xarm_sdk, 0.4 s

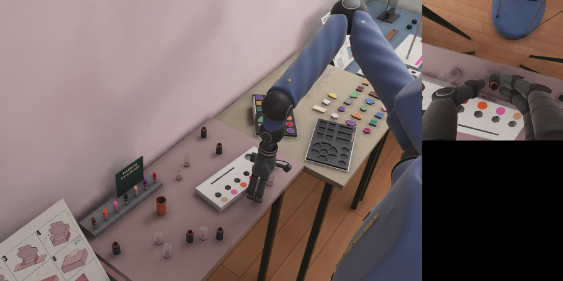R 520 -185 43, 1 4 -100, -14 99 4, 29, tips 0 -26 177, 15 25 178, -15 25 178. Camera 105 819 1211, 39 -64 -66, -83 -56 4
arm.set_servo_cartesian([519.6, -184.8, 43.4, 177.9, 1.1, -171.8])
arm.set_gripper_position(161)
arm.move_thumb(0.0, -26.5, 176.5)
arm.move_index(15.2, 24.9, 177.7)
arm.move_middle(-15.2, 24.9, 177.7)

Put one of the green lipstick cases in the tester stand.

arm.set_servo_cartesian([519.8, -184.9, 41.6, 177.8, 1.2, -171.8])
arm.set_gripper_position(116)
arm.move_thumb(0.0, -21.5, 176.5)
arm.move_index(15.2, 20.9, 177.7)
arm.move_middle(-15.2, 20.9, 177.7)
